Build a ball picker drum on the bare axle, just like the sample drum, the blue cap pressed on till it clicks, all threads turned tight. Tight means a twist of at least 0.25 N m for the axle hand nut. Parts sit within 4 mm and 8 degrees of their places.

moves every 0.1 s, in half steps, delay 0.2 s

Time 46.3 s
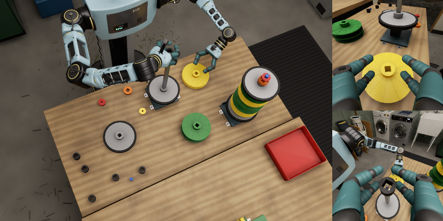C567 R535777427548550572583500445013t519485629i519514629m481522631r481477631e446792402 L584874463439550438429500570053t519535631i519465631m481465631r481535631e573841559

hold
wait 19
R502512510 L487510491
R507524517 L479520482500500497500
R507540517500498500500 L471532475
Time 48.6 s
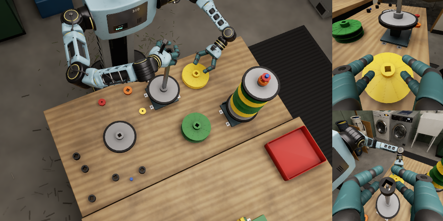C567 R535777427548550572583500445013t519485629i519514629m481522631r481477631e446792402 L584874463439550438429499570053t519535631i519465631m481465631r481535631e573841559

R502548510 L473538477
R497556503 L479540482
R496558502 L485536490t500494500i500506500m500506500r500494500
R497568500 L491526495t500488500i500512500m500512500r500488500
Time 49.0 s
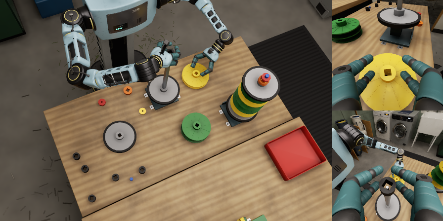C567 R536784429547550573584500445013t519485629i519514629m481522631r481477631e445797401 L581879459439550438429500570053t519535631i519465631m481465631r481535631e573844557

R497578500 L496516499t500488500i500512500m500512500r500488500
R496600502 L497506500t500492500
R496620502e470560501 L499496502t500498499i500504499m500505499r500495499
R497638500 L497476500t500497498i500507497m500509497r500491497
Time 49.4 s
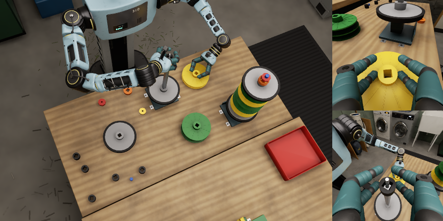C567 R536795429547550573584500446013t519485629i519514629m481522631r481477631e443804401 L579883458440550438429500570032t519524631i519475631m481474631r481526631e572845557

R497644500 L496454499500502500500m500510497r500490497
R496646502 L488418492500510500500
R496646502 L479390487500520500500i500502500
R496648502e481560516 L469370478500532500500e566462470
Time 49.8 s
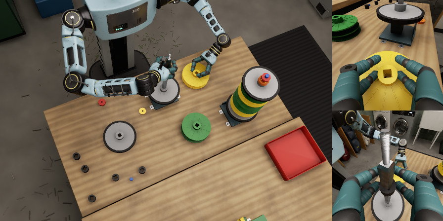C567 R536817429547550573584500446013t519485629i519514629m481522631r481477631e438815402 L579879458439550438429500570022t519520629i519482629m481474631r481526631e573844557

R497648500 L460362473499542502500e579456452
R496644502 L454360468499548502500
R496636502 L451360468499550502500
R496614502 L452358470500546500500
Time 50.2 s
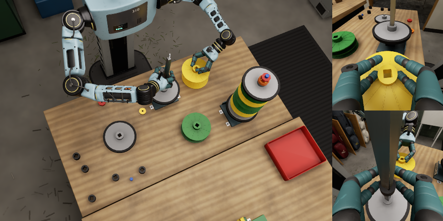C567 R536840429547550573584500446013t519485629i519514629m481522631r481477631e436825405 L574859455430550450442500581021t519520629i519483629m481474631r481526631e584837551

R497588500t500499500m500491497 L455356472500540500500
R496554502t500496501i500504501m500495499r500505499 L460354473500532500500
R497528500t500489502i500512502m500503500r500497500 L463352473499526502500
Rt500486502i500516502m500509500r500492500 L466352476499518502500
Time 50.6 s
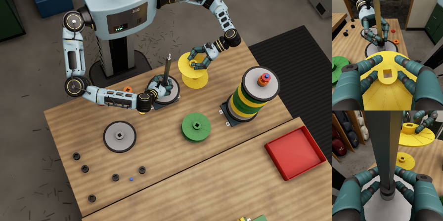C567 R536859429547550573584500446014t519484629i519514629m481522631r481477631e436832408 L567837450420551469464500593021t519520629i519483629m481474631r481526631e595829537

R495498496t500488501i500514502m500509500r500492500 L469350478
R484488481 L472350481499502502500
R471478460 L475348483497496500500
R458470435500504500500m500501500 L476348485499490502500
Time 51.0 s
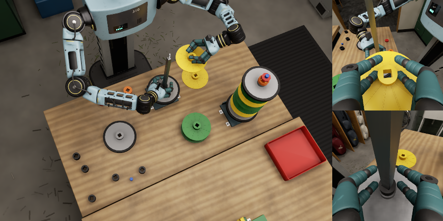C567 R536861429547550573584500446043t519470631i519529631m481530631r481470631e435832408 L562814446417551477473500596021t519520629i519483629m481474631r481526631e600824522

R454470418500508500500 L476350485499486502500
R462482406500518500500 L470362480499486502500
R474498401500528500500e472486492 L461380475499488502500
R486514393500538500500 L445410466499490502500
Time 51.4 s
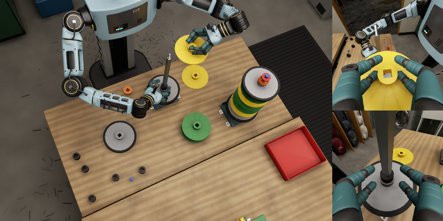C567 R530857419549550571582500443047t519468631i519531631m481531631r481469631e430829407 L558790443418551473469500595021t519520629i519483629m481474631r481526631e602815510

R493522388500546500500 L432438457
R497524387498550499500 L414470447499498502500
R496526385497552500500 L403496441497502500500
R494526387497552500500 L409512443497504500500
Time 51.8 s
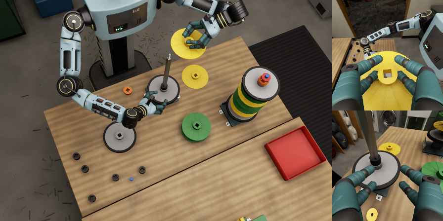C567 R528859401562550560569501428047t519468631i519531631m481531631r481469631e426829406 L550776438419551469464500593021t519520629i519483629m481474631r481526631e600808498

R492528387500552500500 L426516455497504500500
R490526389500552500500 L453512472
R486524390500552500500e492500501
R481524394497552500500e487498500
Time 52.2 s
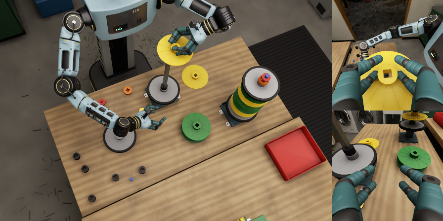C567 R527863382577550541547500412047t519468631i519531631m481531631r481469631e424830407 L536777429419551471466500594021t519520629i519483629m481474631r481526631e596808490

R474526396497552500500
R468526399498552499500
R461526401500552500500
R454524403500552500500
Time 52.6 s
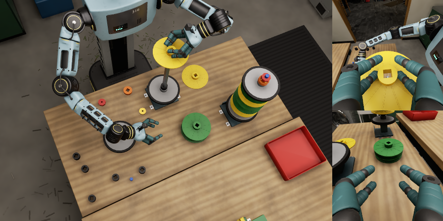C567 R524867365585550518521500402047t519468631i519531631m481531631r481469631e422830407 L535777428419550471466501594021t519520629i519483629m481474631r481526631e596809489

R449522406500552500500
R444522409498552499500
R438524412498552499500
R440526417498550499500
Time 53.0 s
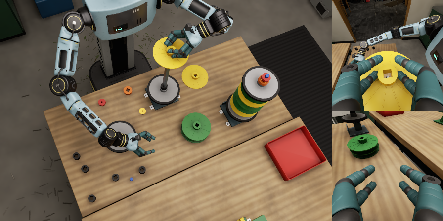C567 R517871348586550494493501400047t519468631i519531631m481531631r481469631e418830408 L535777428419550470466501594021t519520629i519483629m481474631r481526631e596809489

R445526423499546502500e492498501
R459530441499536502500e503500500
R473530458499526502500e511502499
R487522475
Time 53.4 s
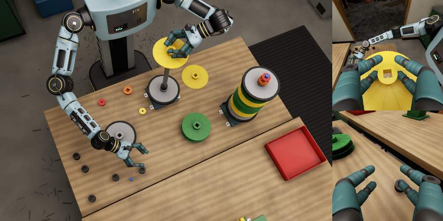C567 R508875334582550471467500406047t519468631i519531631m481531631r481469631e416831409 L534777428419550470466501594021t519520629i519483629m481474631r481526631e596809489

hold
hold
hold
hold
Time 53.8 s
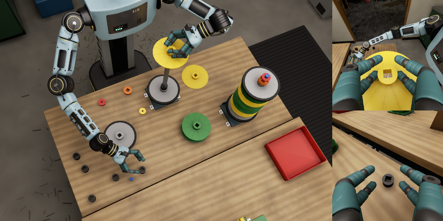C567 R505879329579550464459500409047t519468631i519531631m481531631r481469631e418831409 L535777428419550470466501594021t519520629i519483629m481474631r481526631e596809490

hold
hold
R499496504 L500498503
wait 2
R500498503
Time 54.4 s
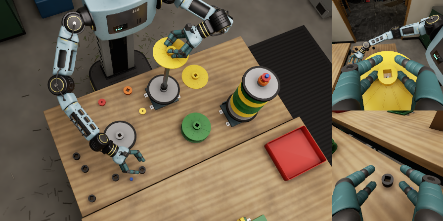C567 R505879330579550464459500409047t519468631i519531631m481531631r481469631e417831409 L535777428419550471466501594021t519520629i519483629m481474631r481526631e596809490

hold
L500500503
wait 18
R514510496500504500500 L496512502501502498500
R525520490500506500500 L492526501
R536532486500508500500 L492542501
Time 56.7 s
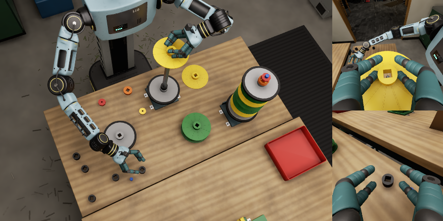C567 R505879330579550464459500409047t519468631i519531631m481531631r481469631e418831409 L535777428419550470466501594021t519520629i519483629m481474631r481526631e596809490

R536538486 L494550500
R528540489 L497552503
R517536496500504500500t500506500i500494500m500494500r500506500 L497554503
R507528501t500512500i500487500m500488500r500512500 L499560504
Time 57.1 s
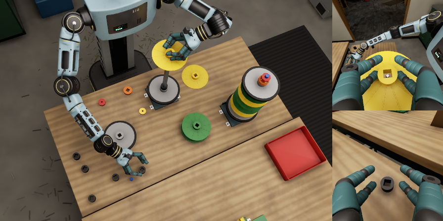C567 R510884327578550462456500410047t519468631i519531631m481531631r481469631e428834409 L534784427419551471467500594021t519520629i519483629m481474631r481526631e596813492

Rt500512500m500488500r500512500 L497570503
L499590502
R499494502t500501499i500496498m500495498r500504498 L499610502
R499476504500498500500t500502498i500493497m500491497r500509497 L500626503
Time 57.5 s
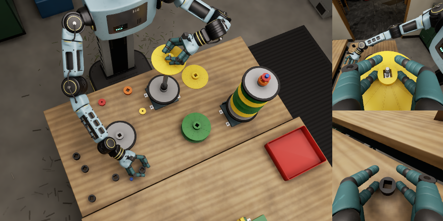C567 R512888326577550461455500411025t519480631i519521632m481523631r481477631e432835410 L533794428419551471467500594021t519520629i519483629m481474631r481526631e597820497

R501454508500496500500t500502498 L500634503
R506422526498488499500 L499636504e493548557
R511400549498480499500t500501500 L499638504e491542553
R515390574500468500500e431454483 L499638504
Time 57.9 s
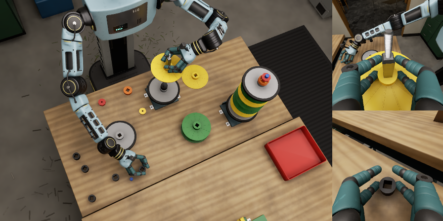C567 R512885327578550462455500410016t519482629i519514629m481523631r481477631e427833409 L534814427419550471467500594021t519520629i519483629m481474631r481526631e596829506

R520388591500460500500 L500638503
R525390600500454500500 L499634502
R526390604500452500500 L499626502
R526390604501452498500 L500606503
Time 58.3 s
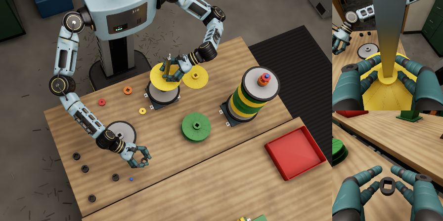C567 R515868338583550474470500405014t519483629i519513629m481523631r481477631e416826407 L534836427418550471467500594021t519520629i519483629m481474631r481526631e594835514

R525388606501454498500 L499580504m500509498r500491498
R525388606501456498500 L500550503t500504501i500496501m500505499r500495499
R523386605500458500500e496462489 L499526502t500510502i500488502m500497500r500503500
R523386605500462500500e500460487 L499508502t500513502i500484502m500492500r500508500
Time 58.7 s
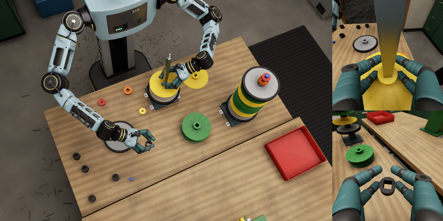C567 R520851354587550495495500400014t519483629i519513629m481523631r481477631e412821406 L534853428418550472467500594021t519520629i519483629m481474631r481526631e591839518

R522386603500464500500e506460487 L503498503t500511501i500486501m500491500r500509500
R520386602500468500500e508462488 L521488510t500506500
R520384602501470498500e513462488 L541480517r500505500
R520384602501474498500 L563472522m500499500r500501500
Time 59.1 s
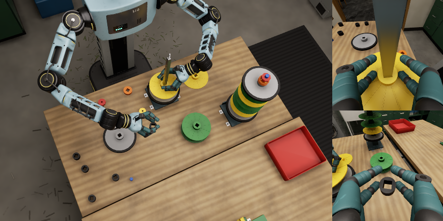C567 R523833371586550512514500401014t519483629i519513629m481523631r481477631e412815404 L534855428419551472467500594049t519533631i519468631m481467631r481533631e591839518

R520382602501476498500 L574470521500498500500
R519382601500478500500 L577472503500492500500
R517382599500480500500 L574478479500484500500
R516382598500482500500 L574486448500474500500
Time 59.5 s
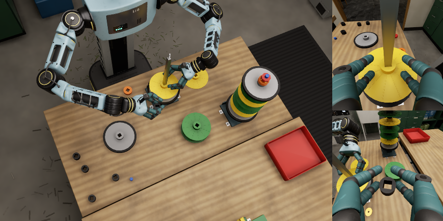C567 R527815387583550524528500404014t519483629i519513629m481523631r481477631e414808402 L544851430419551471466500594052t519535631i519466631m481465631r481535631e594835522

R516384598500482500500 L575492425500464500500
R516386598501482498500e542444491 L578500409500458500500e498502475
R516388601501480498500 L581506403500454500500
R516398607501478498500 L580516400500452500500
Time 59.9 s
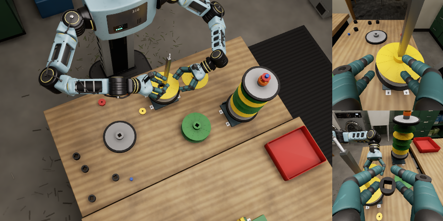C567 R530796402580550532537500407014t519483629i519513629m481523631r481477631e419801400 L556849422424551460454500589052t519535631i519466631m481465631r481535631e595835519

R517412609500474500500 L580526400498452499500
R516438598500474500500 L578538403498452499500
R512460581500476500500 L574550405498452499500
R508482552501482498500 L564560413498456499500
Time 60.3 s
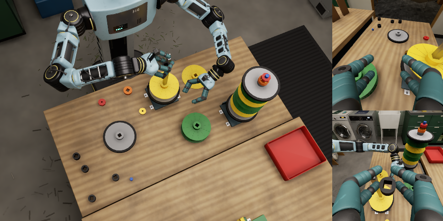C567 R533781419576550542548500412014t519483629i519513629m481523631r481477631e428793400 L569852405435550443433499574052t519535631i519466631m481465631r481535631e593836511

R502492528 L552568421498460499500
L532566441498472499500
L514560462498482499500
R496498502500500500500 L501540480
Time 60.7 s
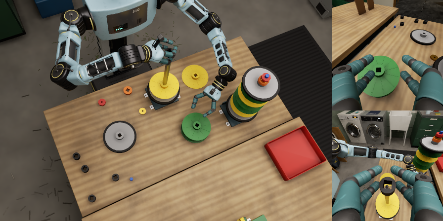C567 R535777428572550549556500417014t519483629i519513629m481523631r481477631e431792400 L580861391450550429418499557052t519535631i519466631m481465631r481535631e589839504

hold
hold
hold
L499500502
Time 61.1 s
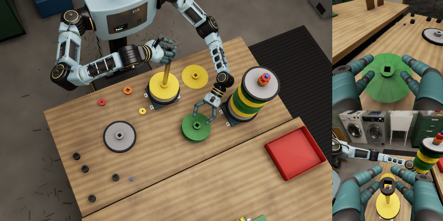C567 R535777428571550549557500418014t519483629i519513629m481523631r481477631e431792400 L581868387454550427415500553052t519535631i519466631m481465631r481535631e587841502

hold
hold
hold
R497500500
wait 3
R497500503
hold
